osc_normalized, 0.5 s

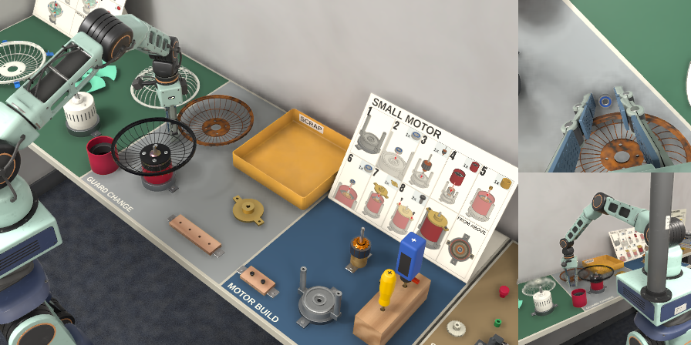R 600 209 23, -1 -1 -100, 41 91 -1, 34. Base. Camera -249 -1184 1418, 46 55 -70, 76 -65 -1

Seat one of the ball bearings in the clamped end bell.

[0.000, 0.001, -0.002, 0.000, 0.000, 0.000, 1.00, 0.000, 0.000, 0.000]
